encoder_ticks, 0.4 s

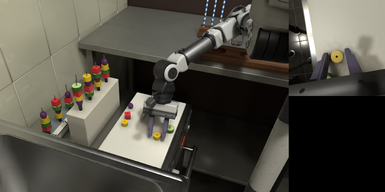R joints 60 80 -123 136 74 -59 -41, 472 123 31, -18 33 -93, 88 48 -1, 36. Torso joints 665. Base. Camera 54 607 664, 57 -57 -59, -70 -71 1
2726,2959,652,3597,2884,1380,1585,36,665,0,0,2048

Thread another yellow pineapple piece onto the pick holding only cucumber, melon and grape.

2727,2959,652,3597,2884,1380,1585,24,664,0,0,2048
